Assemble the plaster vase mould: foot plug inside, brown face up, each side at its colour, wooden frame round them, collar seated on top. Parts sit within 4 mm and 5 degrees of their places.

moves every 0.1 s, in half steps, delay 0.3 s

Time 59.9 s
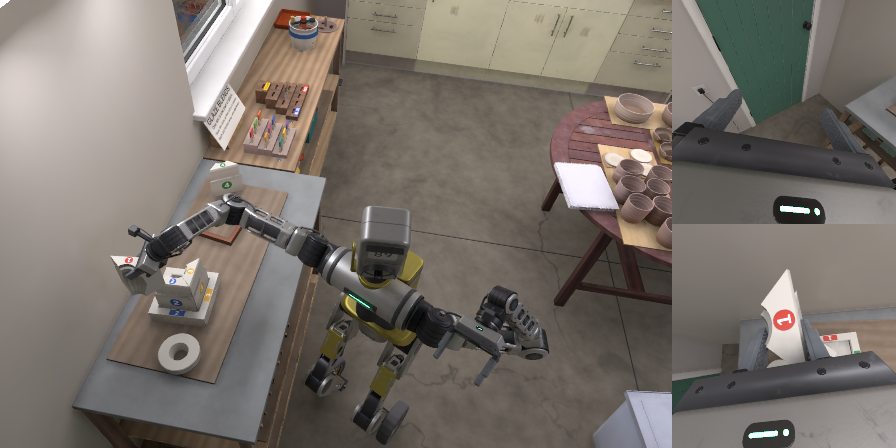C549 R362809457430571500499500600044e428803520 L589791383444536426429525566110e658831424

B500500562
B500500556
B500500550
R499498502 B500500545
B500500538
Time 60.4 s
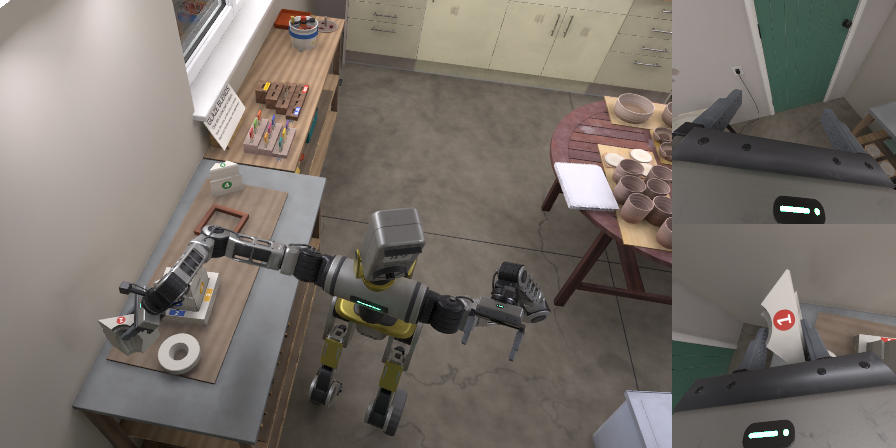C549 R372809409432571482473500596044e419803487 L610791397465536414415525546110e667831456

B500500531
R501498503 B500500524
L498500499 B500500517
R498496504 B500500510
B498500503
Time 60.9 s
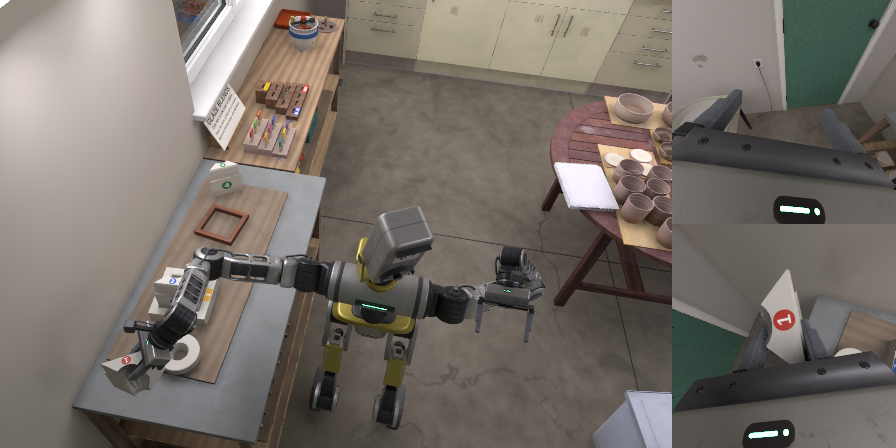C549 R383809384436571472459500591044e418803465 L620791407478536410409525532110e668831475

B490500500
R501498503 B478500499
B465500500
B454500500
B445500500
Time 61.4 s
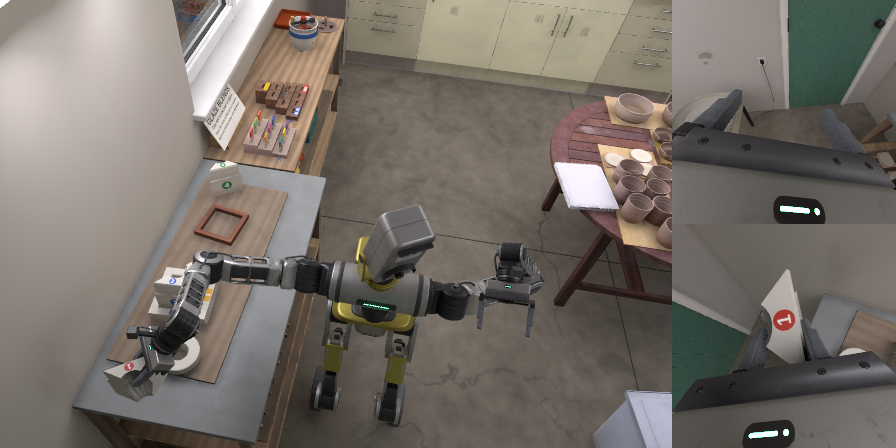C549 R385809383437571470457500590044e419803463 L622791411480537409408525530110e668830481

L501500503 B440500500
B439500500
B440500500
B443500500
B449500500
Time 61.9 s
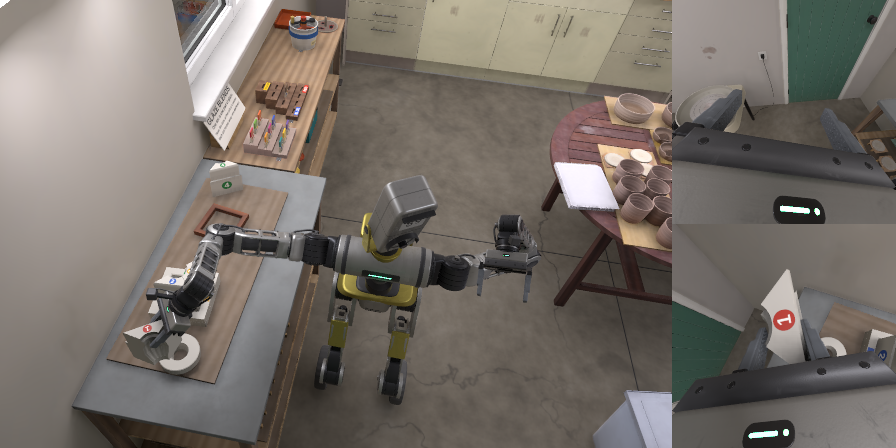C549 R390809411436571470457500590044e423803489 L627791440480537409408525530110e672830506

B458500500
B470500500
B483500500
B494500498
B500500490
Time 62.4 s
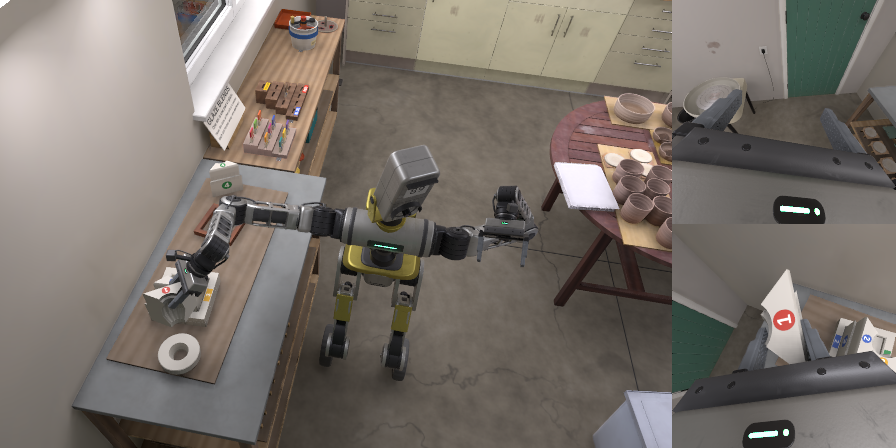C549 R395809439436571470457500590044e428803518 L632791468480536409408525530110e677831536

B501500477
R499498502 L500500500 B500500462
R498498504 B500500449
R500498504 L500500500 B500500440
R501498503 B500500433
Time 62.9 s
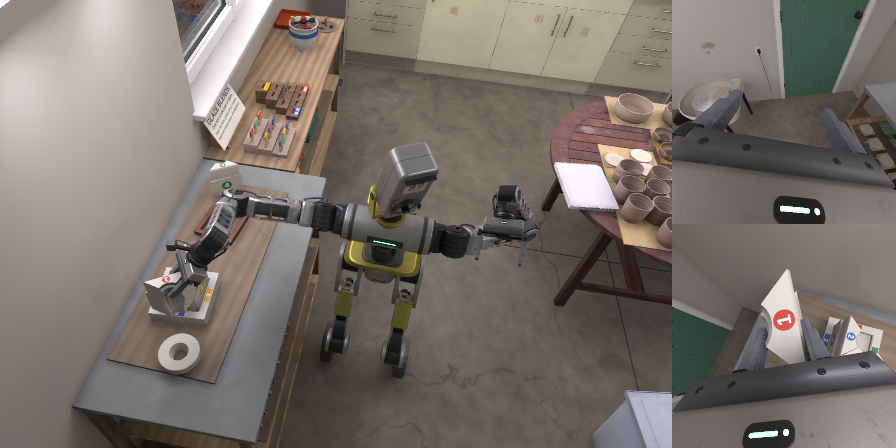C549 R392809449435571473461500592044e429803527 L629791466476537410410525535110e678831536

L500500500 B499500430
B499500429
B500500432
R500498500 B500500438
B500500446
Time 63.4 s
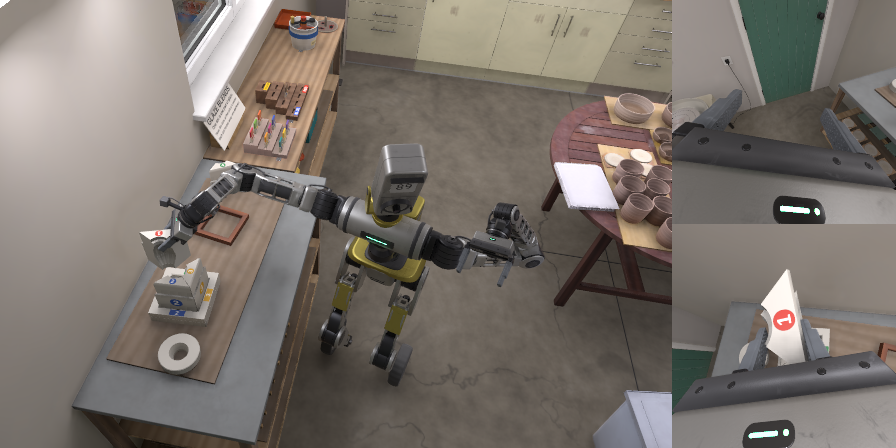C549 R376809494430571490485500599044e431803558 L611791451454537419421525556110e676830508

B500500457
R501498498 B500500471
R502498496 B500500486
R502498494 L504500502
hold
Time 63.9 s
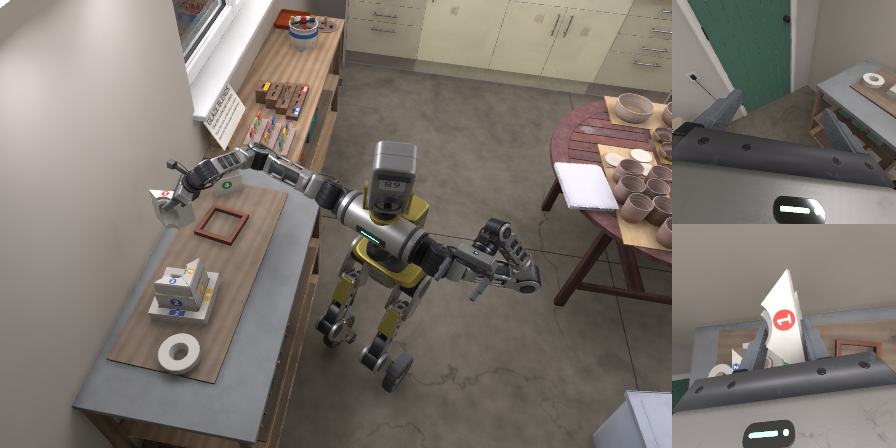C549 R372809532430571504506500600044e440803586 L593791442439537430434525571110e668830482

hold
L500500500
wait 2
R497508492
R494520482500498500500
R490530472500488500500
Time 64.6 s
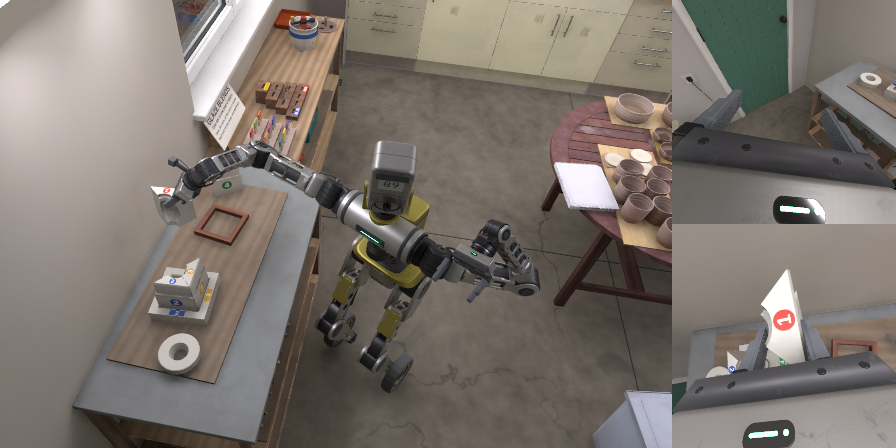C549 R372809534430571505507500600044e441803588 L592791441438536431435525572110e666831480

R488534467502476501500
R490532468502468501500
R492530468500464500500
R491528470500462500500
R493526471499462502500
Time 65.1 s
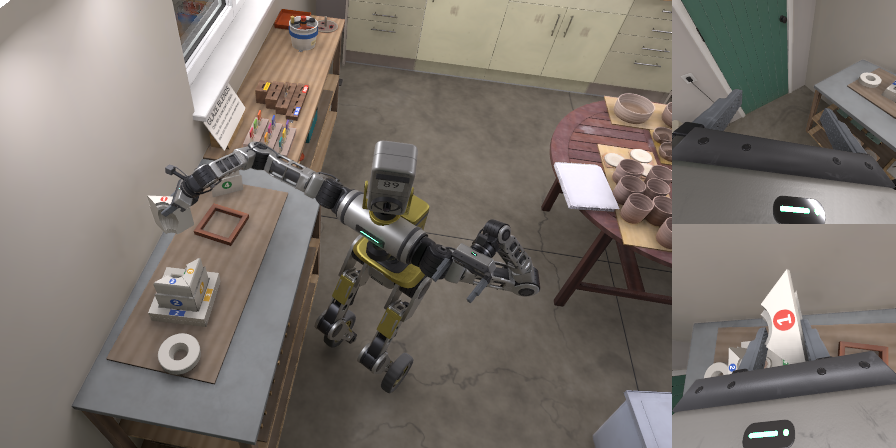C549 R370816528430571499498499600044e441804588 L592791441438537431435525572110e666831480

R493526471499462502500
R493528471500462500500
R493528471500462500500
R493526471500464500500
R495526472500464500500
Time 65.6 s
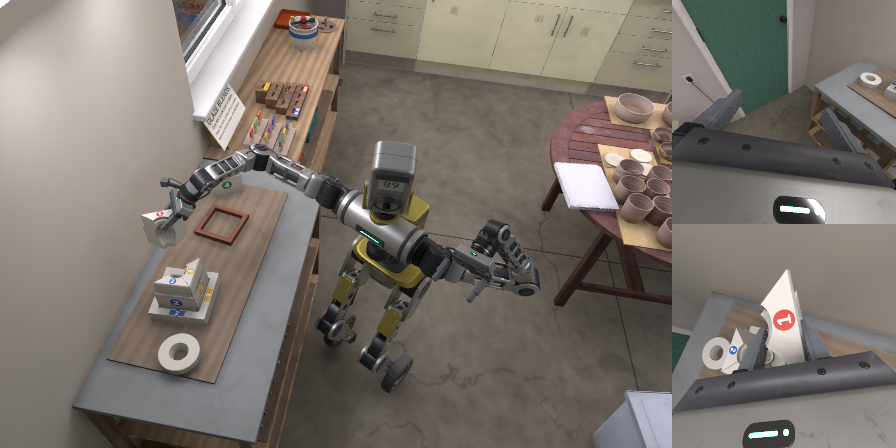C549 R367824520434571474463500593044e441809591 L592791441438537431435525572110e666831480

R495528470502462501500
R495528472501462503500
R495528472499462502500
R496528472500464500500
R496526472500464500500
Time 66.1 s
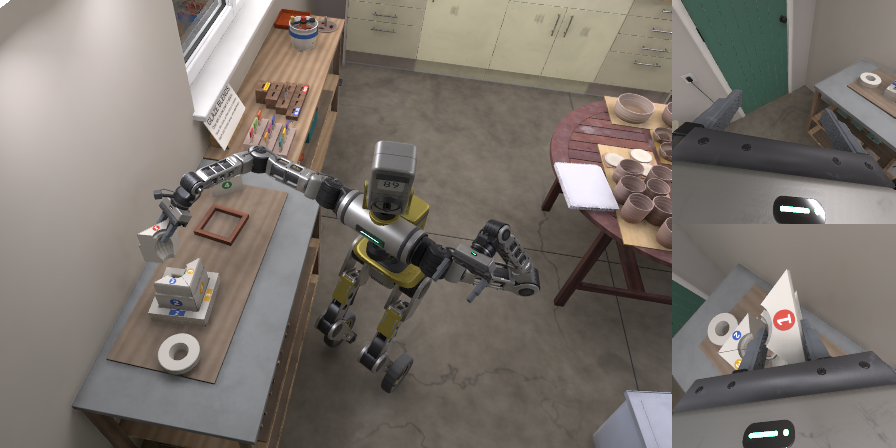C549 R365833512448572453432500574044e441811590 L592791441438537431435525572110e666831480

R497528475501462503500
R499530476501462503500e488498462
R499530476500462500500
R500530478500462500500
R504536480499466502500
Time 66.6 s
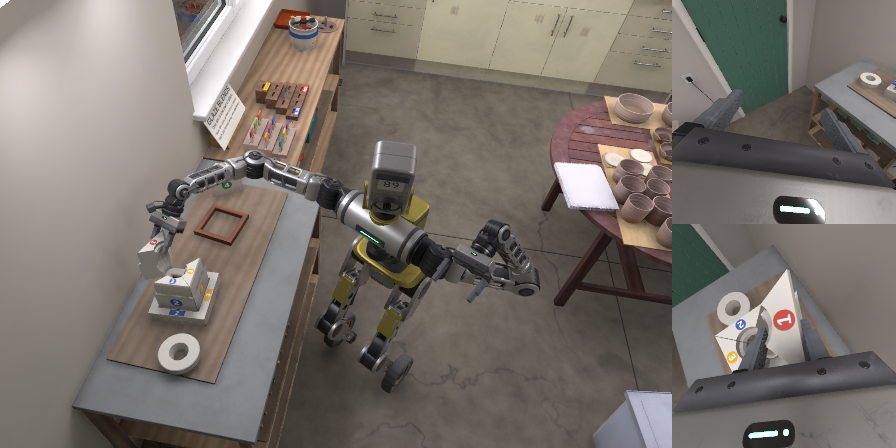C549 R364841504468571437411500545044e438812583 L592791441438537431435525572110e666831480

R503534482499472502500
R506532485502482501500
R508526490500490500500
R505514498
R502502501
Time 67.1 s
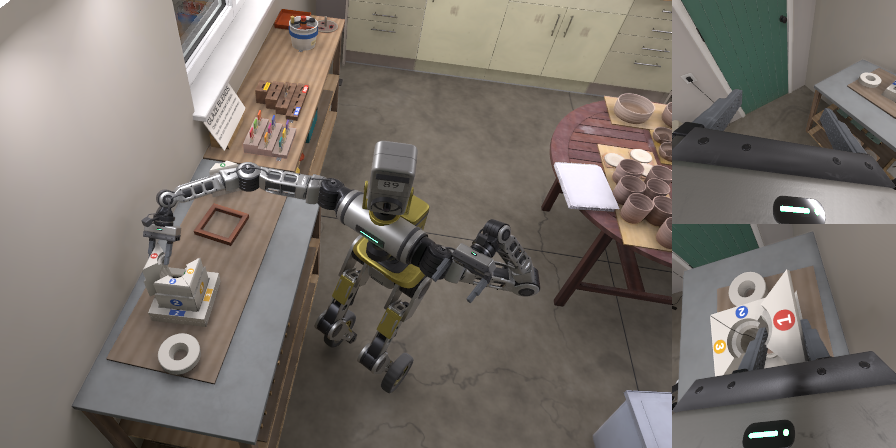C549 R364851498491571430401500514044e434814568 L592791441438537431435525572110e666830480

hold
hold
R507506499
R516514498499500502500
R520514500
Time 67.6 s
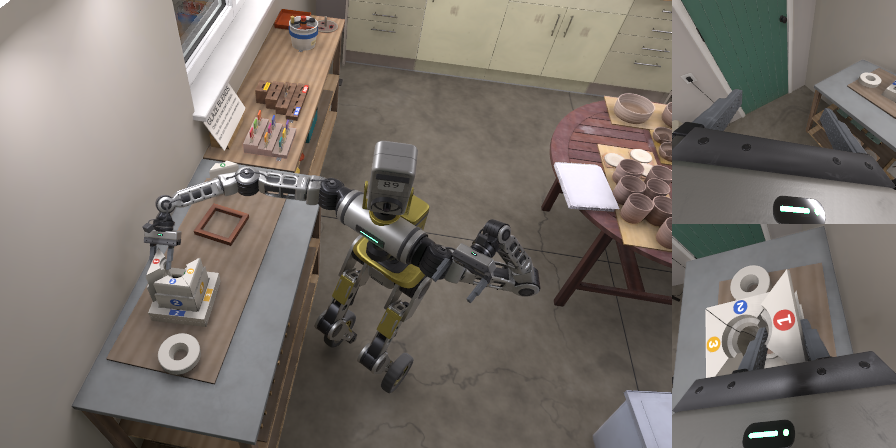C549 R365855496494571430400500509044e434816566 L592791441438537431435525572110e666830480

R518510499
R513512499
R507514499
R502514501
R500514500
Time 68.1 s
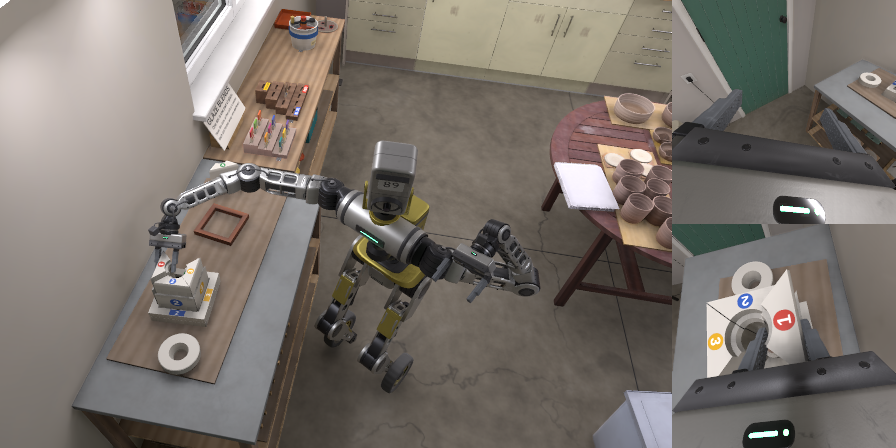C549 R369859496493571430400500509044e434817572 L592791441438537431435525572110e666830480

R500514500
R500512500
R502508501
hold
hold
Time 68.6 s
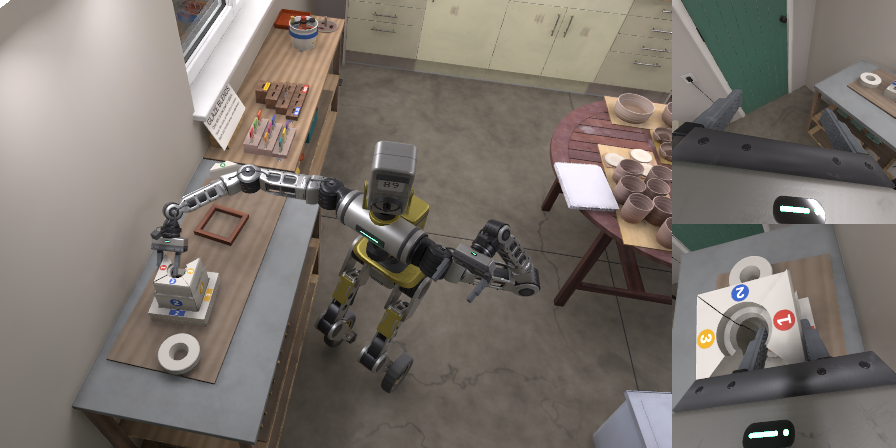C549 R369863496493571430400500509044e434818572 L592791441438537431435525572110e666830480

hold
R500502500500500500515
hold
hold
hold
R499496502
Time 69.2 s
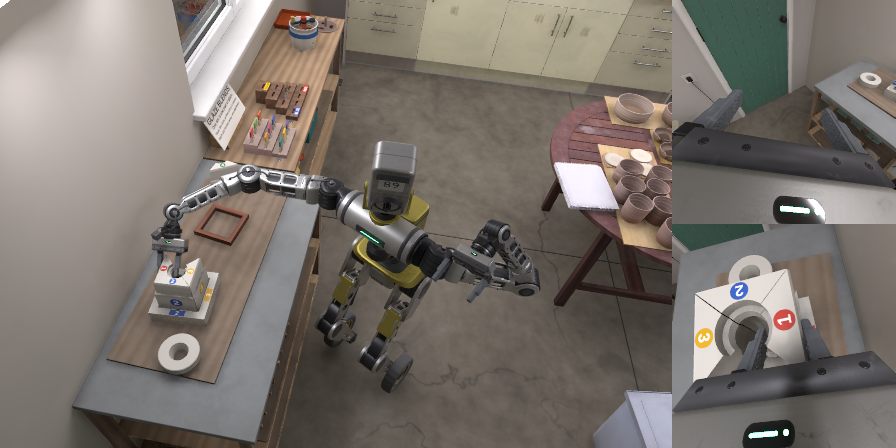C549 R370864496493571430400500509059e434819572 L592791441438537431435525572110e666830480

R500488506
R499472513
R501456518
R508440516
R521432513
R532436507
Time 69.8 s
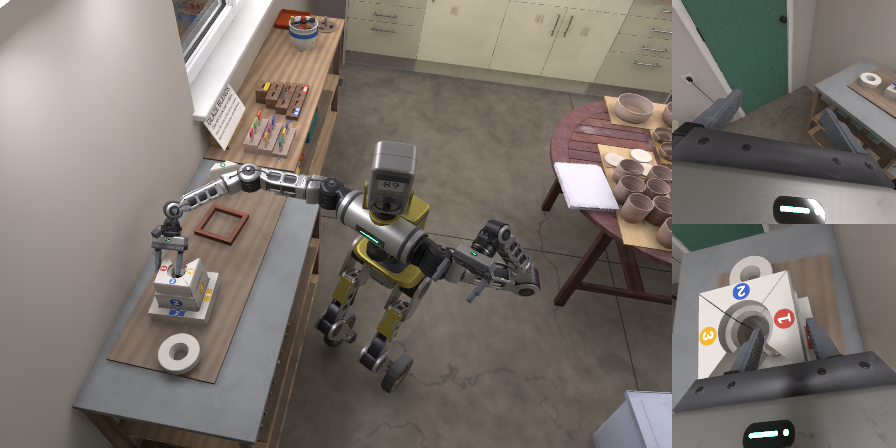C549 R369861497493571430400499509059e435818574 L592791441438537431435525572110e666831480

R540450504
R539464501
R528478501
R515488500
R506496500
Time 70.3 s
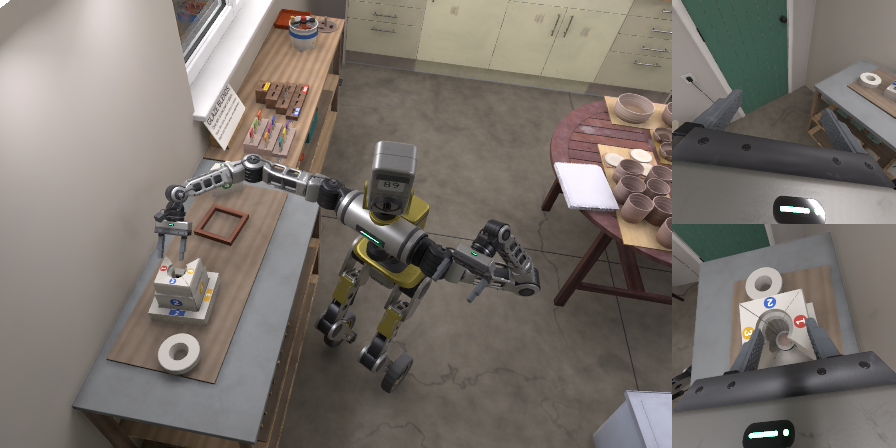C549 R376845500493571430400499509059e437814582 L592791441438537431435525572110e666830480

hold
hold
hold
B500500493
B500500479
B500500464
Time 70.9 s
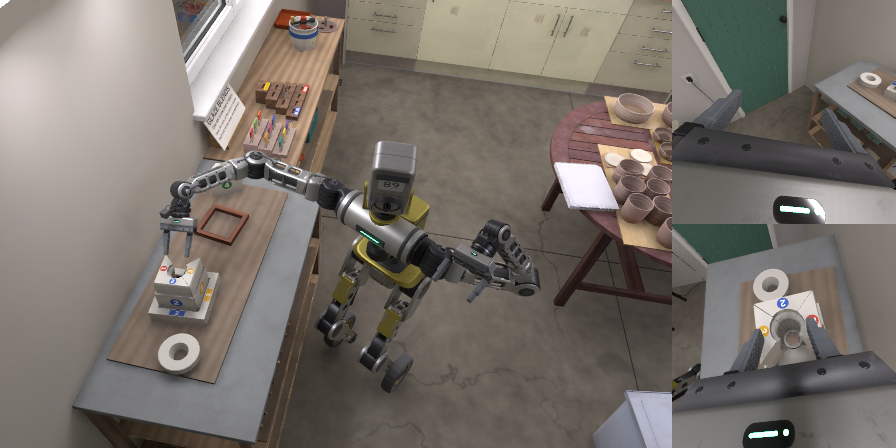C549 R380842500493571430400499509059e438813585 L592791441438537431435525572110e666830480

R498500504 B500500452
L498500499 B500500442
R499500502 B500500434
B500500430
B500500429
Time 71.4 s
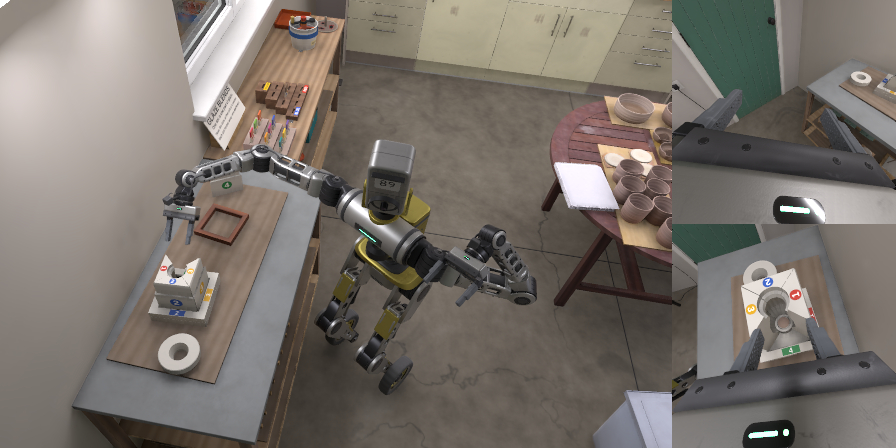C549 R378842518486571431402499519059e444813597 L583791438431537437443525578110e661830469

B500500432
B500500437
B500500446
B500500456
R501500498 B500500469
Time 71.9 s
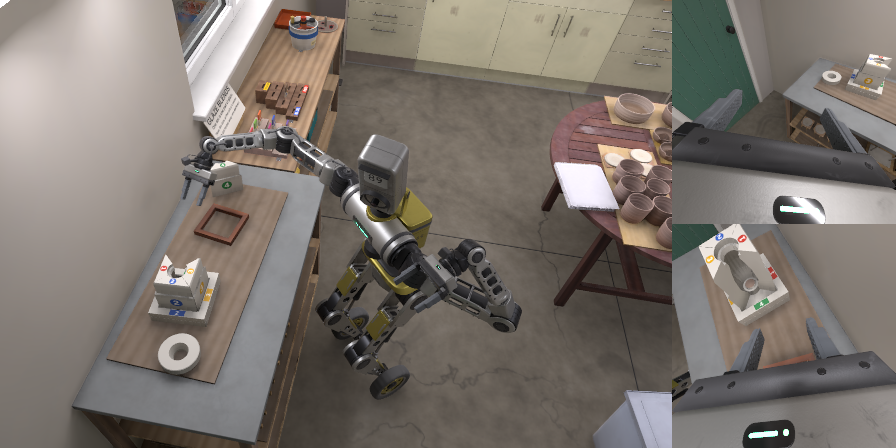C549 R380842567469571437410499544059e465813625 L557791435417537458465525590110e641830444

L502500501 B500500484
R500500496
L503500499
hold
hold
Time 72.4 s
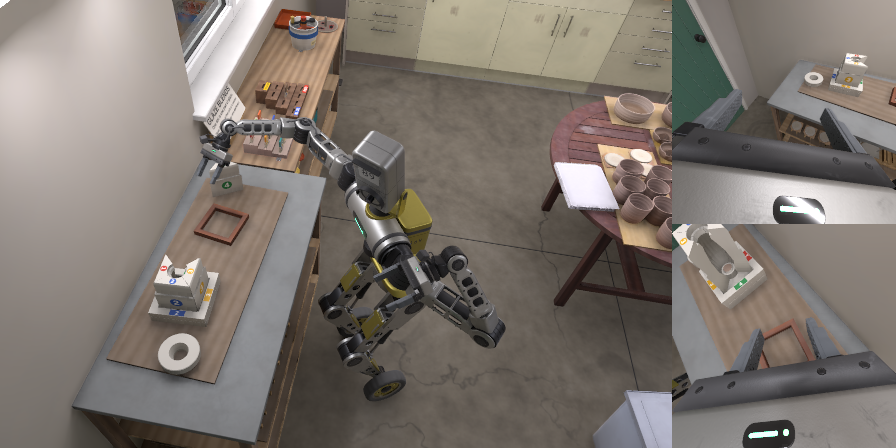C549 R388842592460571442418500557059e480813637 L543791437412537470479525594110e627830433

hold
R502504512500500500504
R502506527501502498500
R502512546506508496500
R504518558512514492500
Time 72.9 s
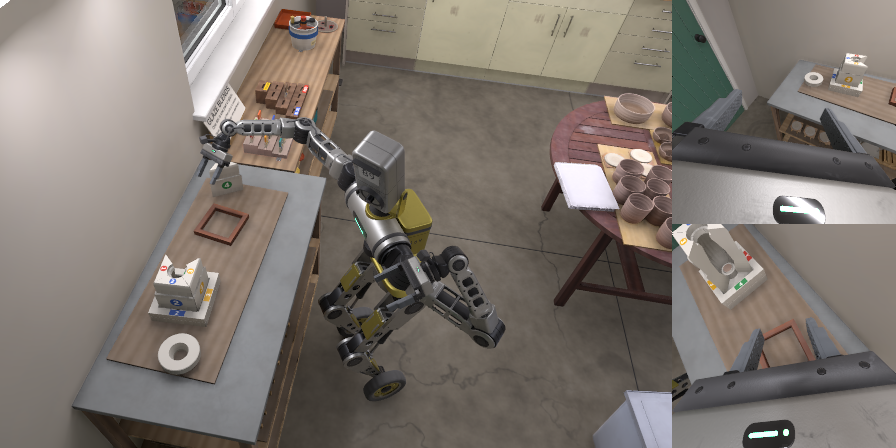C549 R387842592460571442418499557059e480813637 L543791437412537470479525594110e627831433

R507520566514522487500
R506520568517526485500
R505520570518526484500
R507520570519526482500
R508520568517526481500
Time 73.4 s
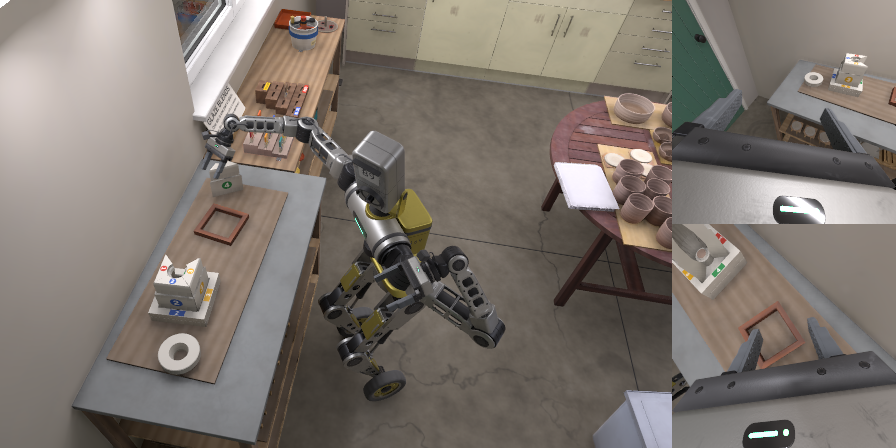C549 R389846606459579454426500567063e482814639 L543791437412536470479525594110e627831433

R509520567515526480500
R509522567515526480500
R508524564513526479500
R508530558510522480500
R506532548509518484500
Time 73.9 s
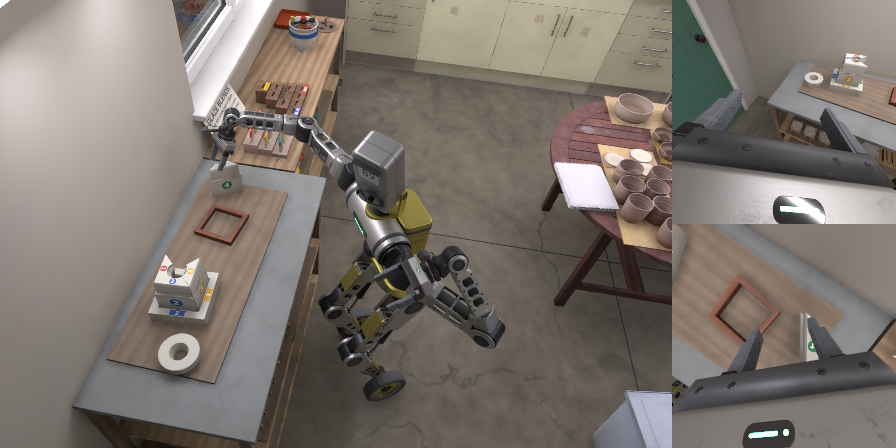C549 R391852626466591477445500583063e482813639 L543791437412536470479525594110e627831433

R503530534506512490500
R501526518
R501516507500502500500
hold
R500500500
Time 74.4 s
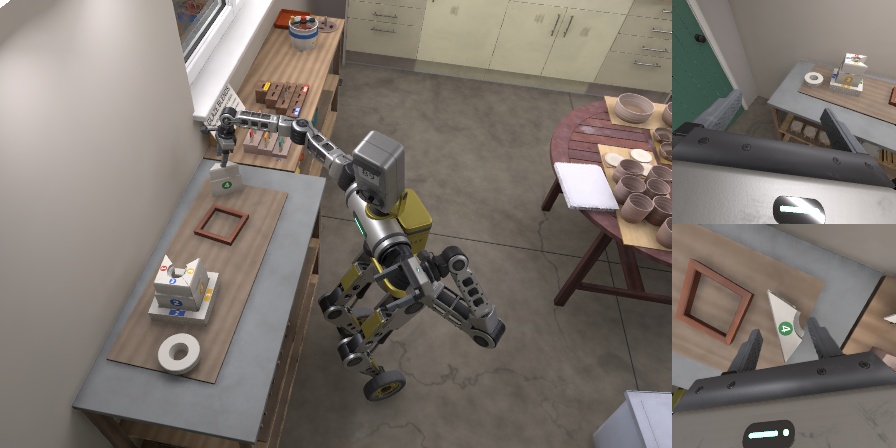C549 R393860638476597490460500592063e477813635 L543791437412537470479525594110e627831433

hold
R500502500
R500510500
R500522500
R500536500
R500544500
R500536500
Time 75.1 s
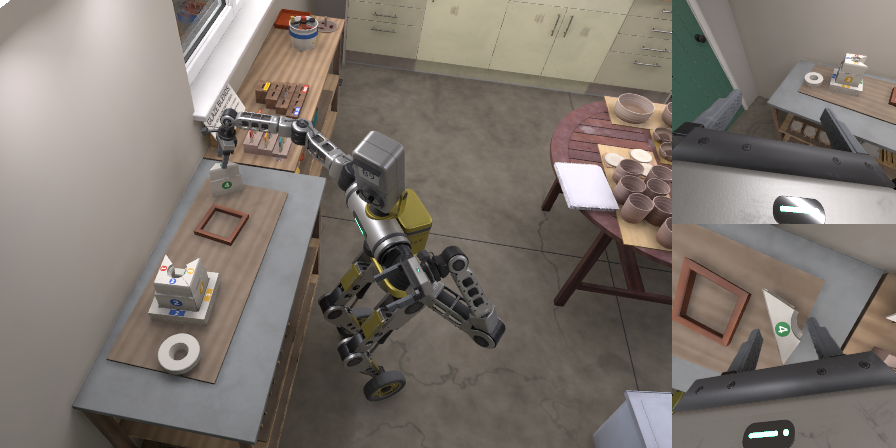C549 R393862639476597490460500592063e478814635 L543791437412537470479525594110e627831433

R500524500
R500512500
hold
hold
R499500502502500501460
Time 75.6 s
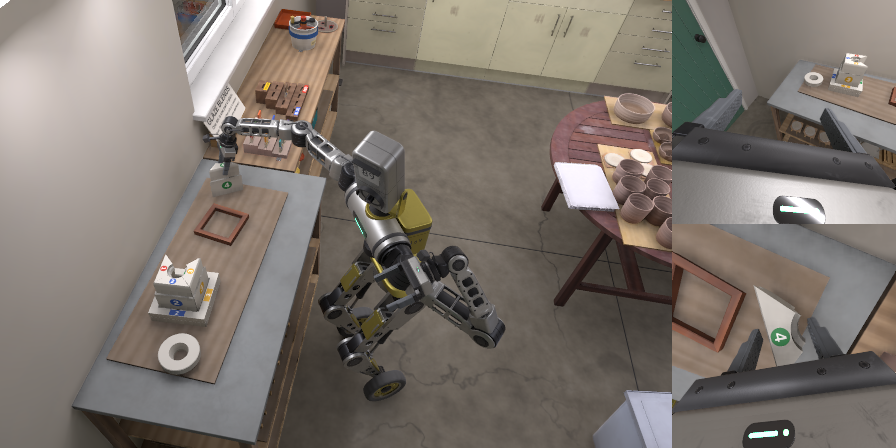C549 R393871639476597489460500592063e478816636 L543791437412537470479525594110e627831433

R499500502502500501460
R500500500500500500460
R500500500500500500490
R501498498500500500490
R501488498500500500490
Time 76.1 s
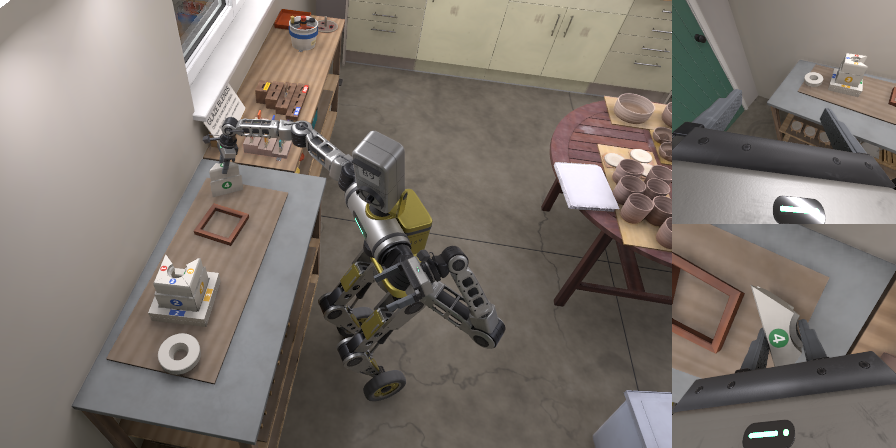C549 R393872639476597490460499592040e478816636 L543791437412537470479525594110e627831433

R501474498
R503452497e502480501
R509432495
R511414494
R515406495
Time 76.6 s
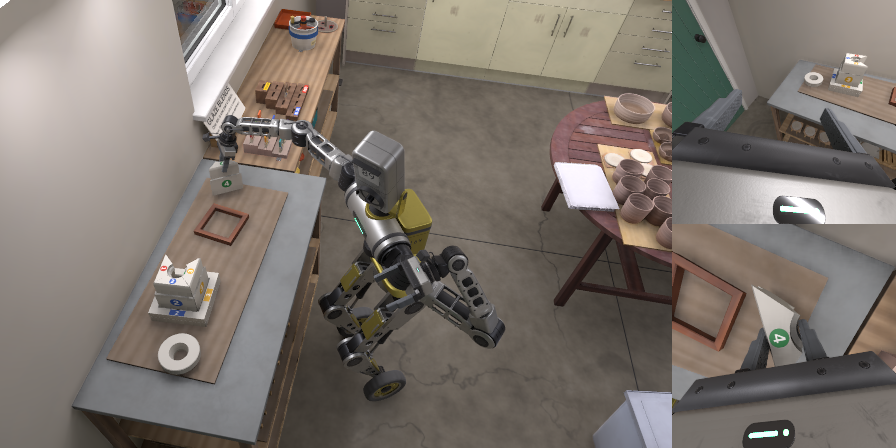C549 R393868639476597490460500592040e478816636 L543791437412537470479525594110e627831433

R516402494
R514402493
R514402493
R514402493
R514402493
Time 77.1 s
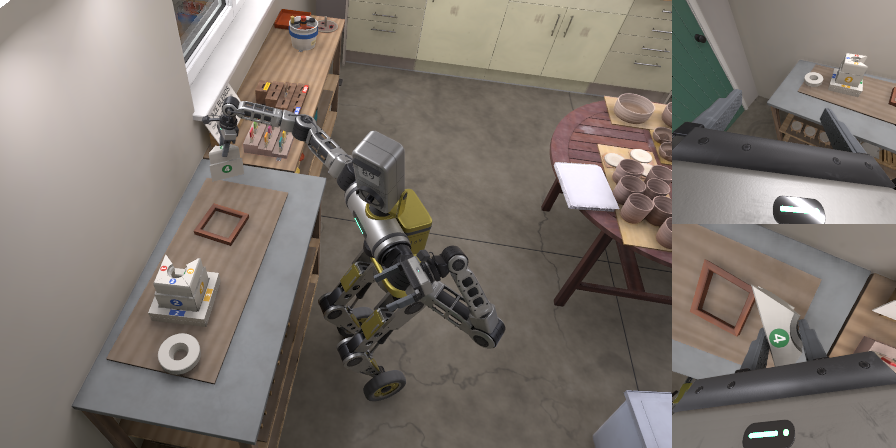C549 R397843638476597490460499592040e480809637 L543791437412537470479525594110e627831433

R514404493
R511414494
R510428496
R508448497
R503466497
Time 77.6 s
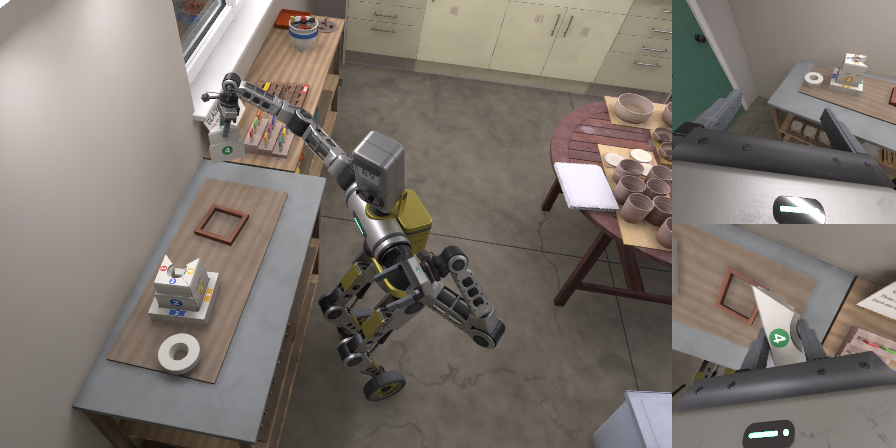C549 R401817636476597490460500592040e477799631 L543791437412537470479525594110e627831433

R501484498
hold
hold
B500500501
B500500507
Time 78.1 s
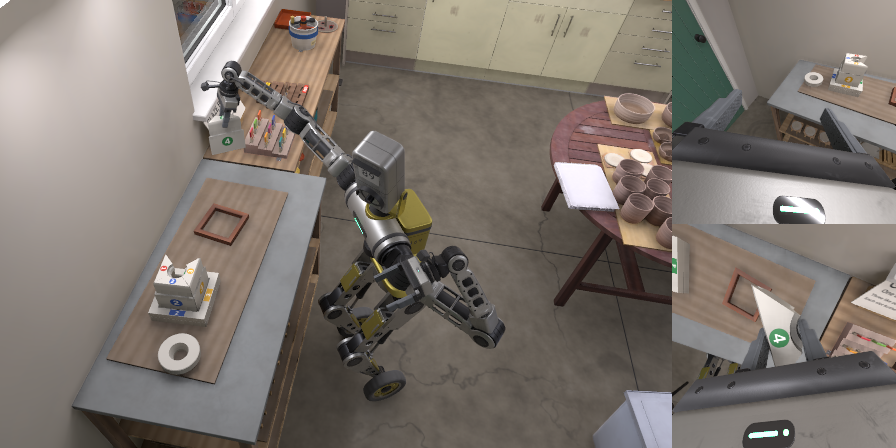C549 R402807635476597490460499592040e475792626 L543791437412537470479525594110e627831433

B500500517
R501498498 B500500529
R500498496 B500500541
L503500499 B500500551
B500500560
R501498498 B500500567
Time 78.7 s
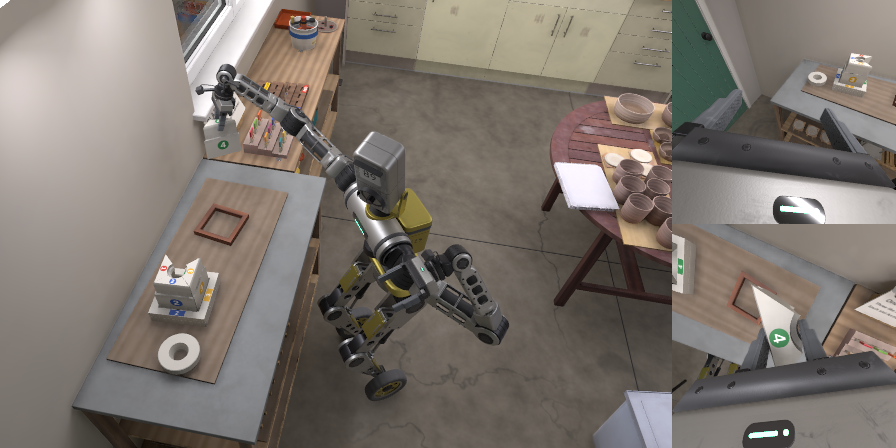C549 R397807627476597489456499590040e470792621 L548791436413537466474525593110e632831437

B500500571
B500500574
B500500575
B500500574
B500500570
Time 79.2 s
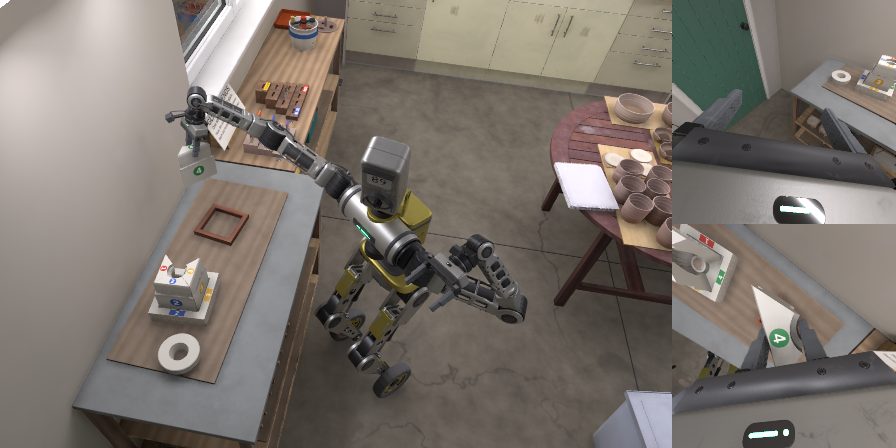C549 R379807586480597484436499577040e452792598 L571791436424537446453525584110e652831457

B500500564
B500500557
B500500548
B500500538
R499498502 B500500527
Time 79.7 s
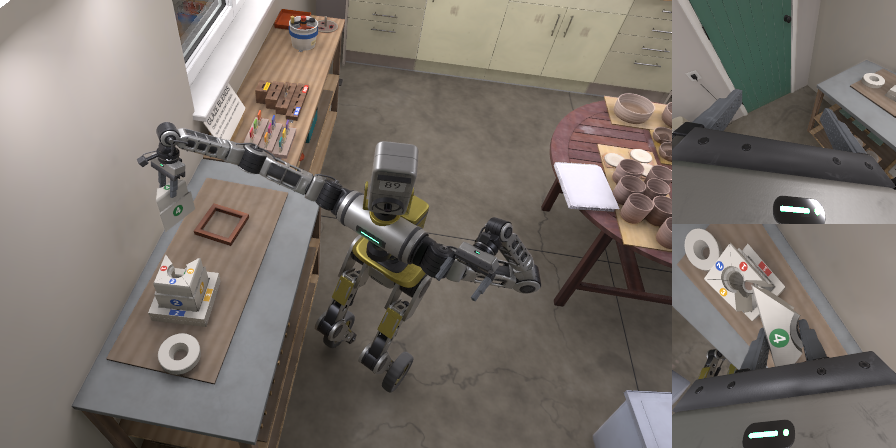C549 R371807535485597479417499556040e438792566 L597791443441536428432525568110e669831485

B500500515
R500498504 L498500499
hold
hold
hold
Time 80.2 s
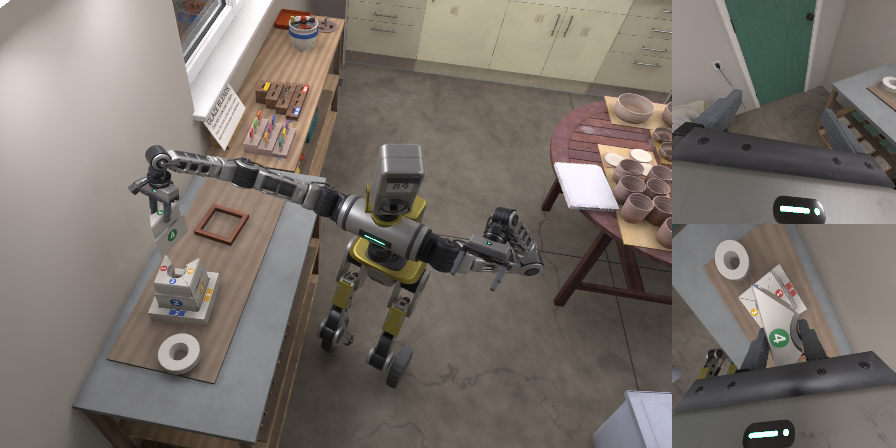C549 R372807510488597477411499545040e434792550 L608791449451536421423525559110e674831500

hold
R502508510
R503520519500498500500
R503528525500488500500
R504530526500476500500
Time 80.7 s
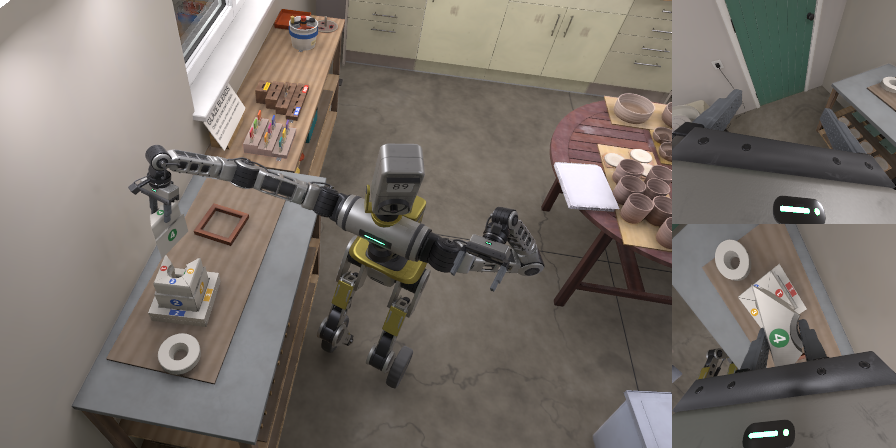C549 R372807511488597477411499545040e434792551 L608791449451537421423525559110e674831500

R505526524498468499500
R504524521498466499500
R503522519500464500500
R503522519502462501500
R501524518500464500500
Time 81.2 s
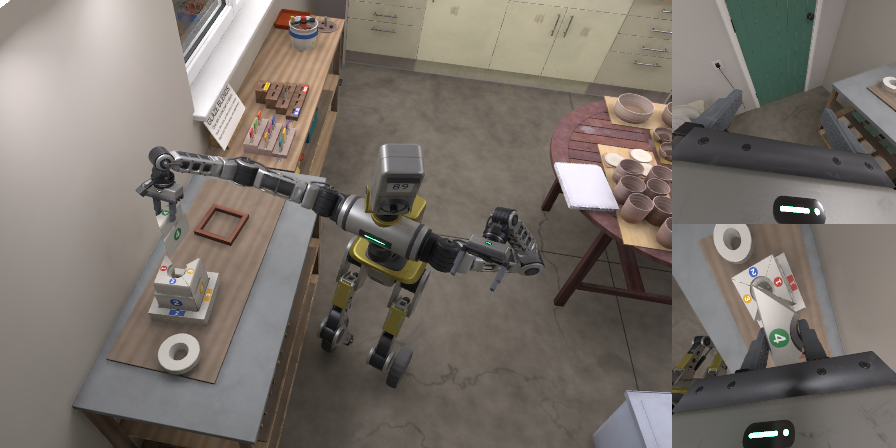C549 R373815518492596475404500527040e433798559 L608791449451537421423525559110e674831500

R502524516500464500500
R505524515501464498500
R505526515501464498500
R503526512500464500500
R502526510500464500500
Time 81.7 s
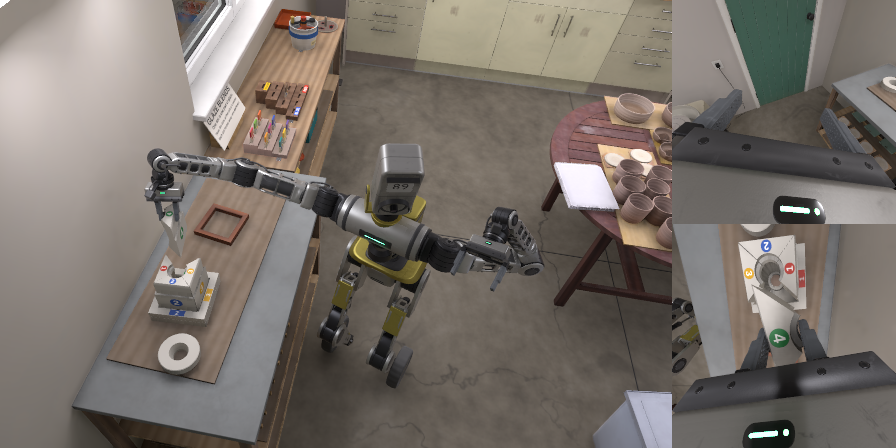C549 R374822522502597474400499492040e432802562 L608791449451537421423525559110e674831500

R504528506500464500500
R506528500500464500500
R507528499500464500500
R509526495500462500500
R508526492500462500500
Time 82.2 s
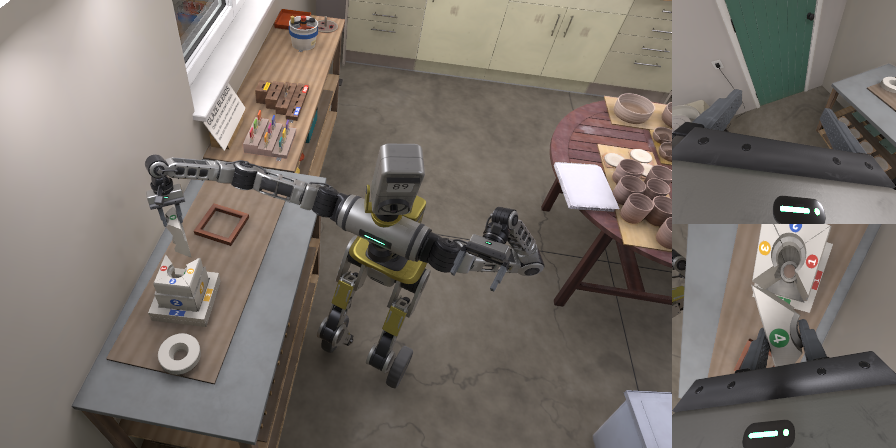C549 R375830525511597476409500458040e432804561 L608791449451537421423525559110e674831500

R509524489500464500500
R508524486500464500500
R508524486500464500500
R509522484500464500500
R509520484500464500500
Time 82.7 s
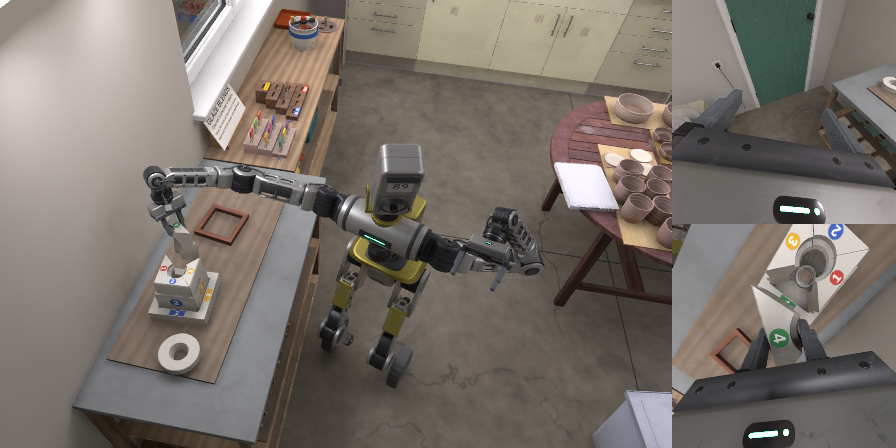C549 R377838523518597482430500429040e431806559 L608791449451537421423525559110e674831500

R509520484500464500500
R510520482500464500500
R509520480500464500500
R508520482500464500500
R506520481500468500500
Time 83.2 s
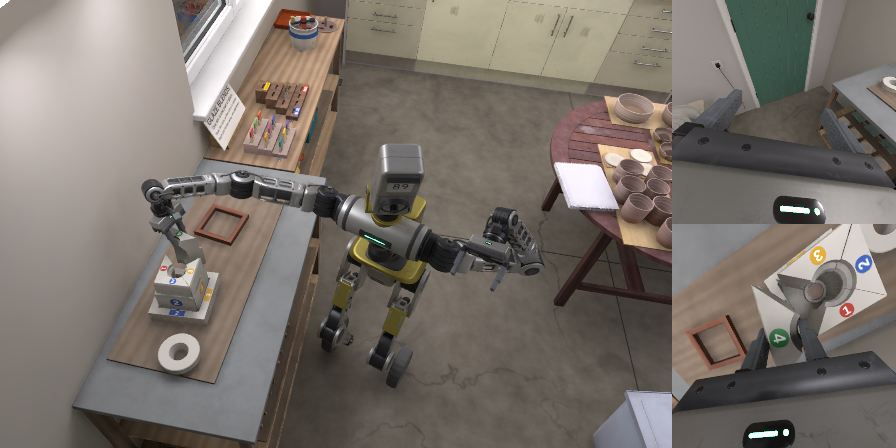C549 R379844518524597489459500409040e430808554 L608791449451537421423525559110e674831500

R507522479500472500500
R505520478500482500500
R502518479500492500500
R500510489
hold
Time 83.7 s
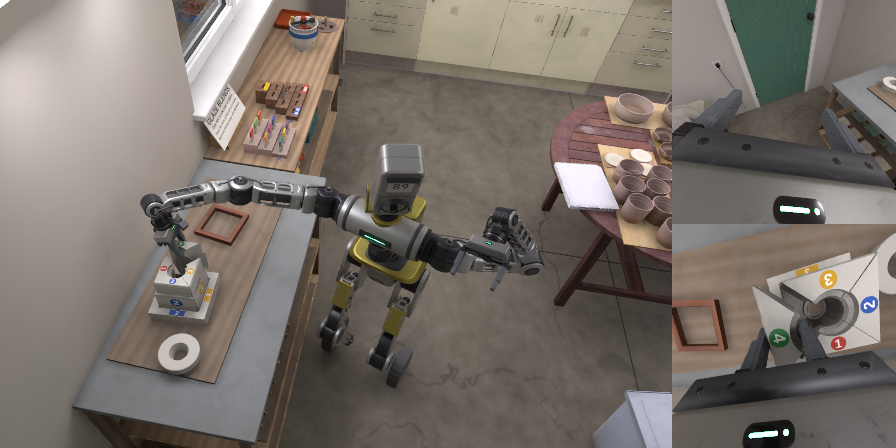C549 R381851513526597497488500401040e430809549 L608791449451537421423525559110e674831500

R500498500500500500500
hold
R501498498
R501504492
R500512485
R500514480502498501500
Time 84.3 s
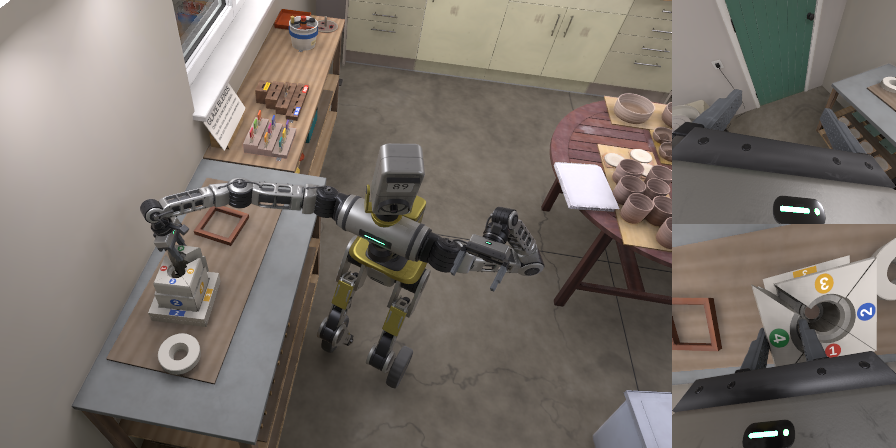C549 R381853511526596497490500400040e430810546 L608791449451537421423525559110e674831500

R499512482
R499510487
R500512496
R501514498
R500516500
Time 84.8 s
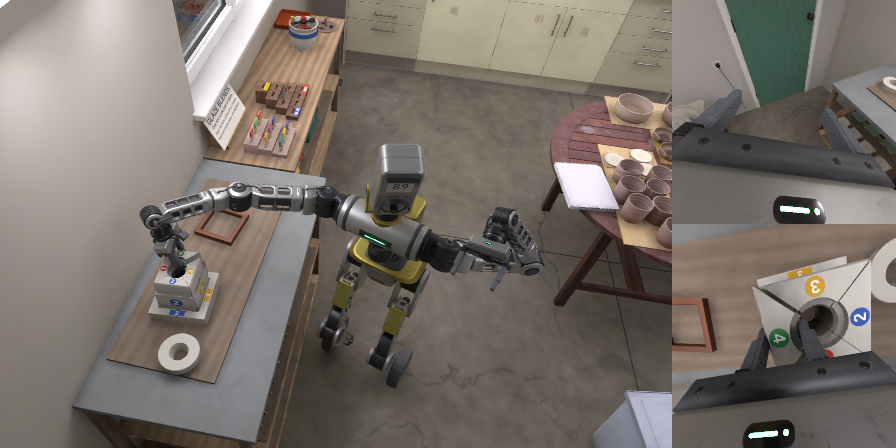C549 R381856507526597498491501400040e430811542 L608791449451537421423525559110e674831500

R500516500
R500514500
R500508500
hold
hold
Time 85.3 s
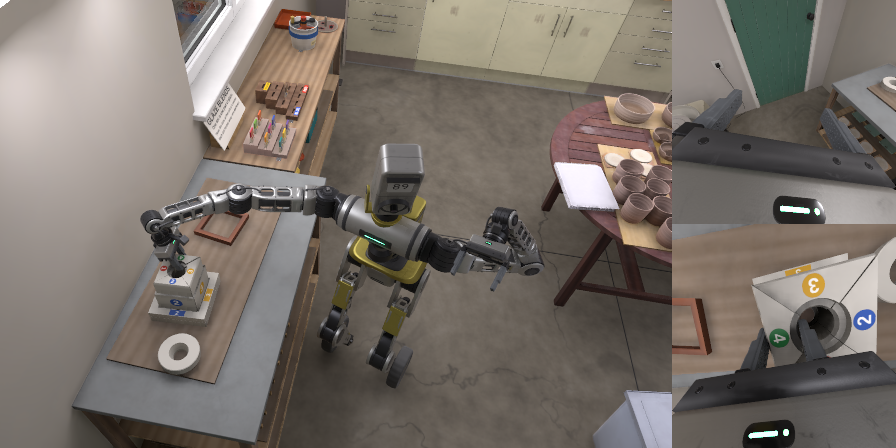C549 R381860506526597498491500400040e430813542 L608791449451537421423525559110e674831500

R500500500500500500515
hold
hold
hold
R499498502
